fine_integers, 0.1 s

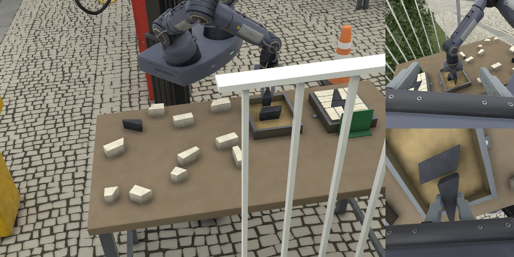R 462 -107 86, 0 0 -100, -89 -46 0, 26. L 318 143 433, 48 -83 -28, -88 -43 -22, 110. Base. Camera 1172 -1388 1052, -52 60 -61, 79 61 -7
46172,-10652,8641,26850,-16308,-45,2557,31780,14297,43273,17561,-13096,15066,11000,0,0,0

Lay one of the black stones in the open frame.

46169,-10657,6845,26854,-16299,-18,0,31789,14299,43275,17554,-13103,15078,11000,8,4,0
